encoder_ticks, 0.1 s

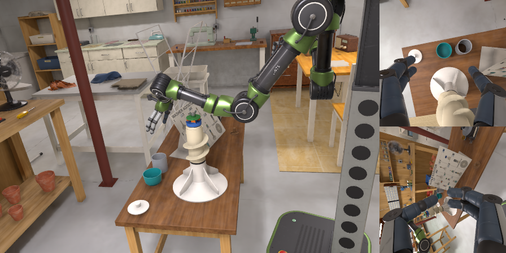R joints 74 -10 139 103 -99 117, 353 -375 499, 77 29 -56, -41 -44 -80, 16, tips 0 -17 130, 12 16 131, -12 16 131. L joints 14 28 83 40 -96 79, 697 301 328, 39 8 -92, 4 -100 -7, 103, tips 0 60 146, 12 -60 147, -12 -60 147. Torso joints 678. Base. Camera -77 1275 852, 48 -78 -41, -87 -49 -10
2895,1930,3627,3222,927,3385,16,0,-17,130,12,16,131,-12,16,131,2208,2368,2998,2506,951,2950,103,0,60,146,12,-60,147,-12,-60,147,678,0,0,2048

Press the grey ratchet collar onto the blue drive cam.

2895,1930,3626,3222,926,3385,16,0,-17,130,12,16,131,-12,16,131,2208,2368,2999,2505,952,2951,104,0,61,146,12,-60,147,-12,-60,147,678,26,-48,2089
